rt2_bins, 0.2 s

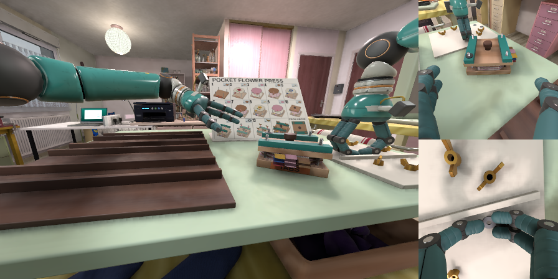R 550 -328 807, -1 0 -100, 4 100 0, 9, tips 0 -14 129, 12 12 130, -12 12 130. L 561 -9 888, -31 -85 -43, -93 37 -7, 126, tips 0 79 143, 12 -77 144, -12 -77 144. Base. Camera 184 9 926, 97 9 -23, 9 -100 0

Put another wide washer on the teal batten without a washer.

0 128 128 128 128 128 128 255 128 128 128 128 128 128 128 128 128 128 128 128 128 128 128 1 128 128 128 128 128 128 128 128 128 128 128 128
